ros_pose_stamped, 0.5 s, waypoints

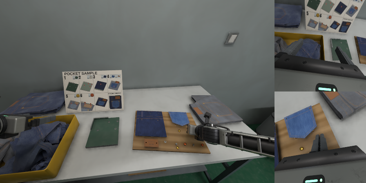R 443 -410 829, 62 -27 -73, -39 -92 0, 3. L 491 341 1026, 76 -20 -61, -26 -97 0, 110. Base. Camera 127 -16 1361, 81 -15 -57, -18 -98 0
right_pose: {position: {x: 0.4427, y: -0.4101, z: 0.8291}, orientation: {x: 0.912, y: -0.188, z: 0.357, w: 0.073}}
right_gripper: {position: 0.0035}
left_pose: {position: {x: 0.4907, y: 0.3414, z: 1.0261}, orientation: {x: 0.890, y: -0.117, z: 0.436, w: 0.057}}
left_gripper: {position: 0.1100}
base: {forward: 0.0000, left: 0.0000, turn_left: 0.000}

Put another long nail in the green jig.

right_pose: {position: {x: 0.4590, y: -0.3445, z: 0.8698}, orientation: {x: 0.917, y: -0.124, z: 0.376, w: 0.048}}
right_gripper: {position: 0.0003}
left_pose: {position: {x: 0.4905, y: 0.3414, z: 1.0263}, orientation: {x: 0.890, y: -0.117, z: 0.436, w: 0.057}}
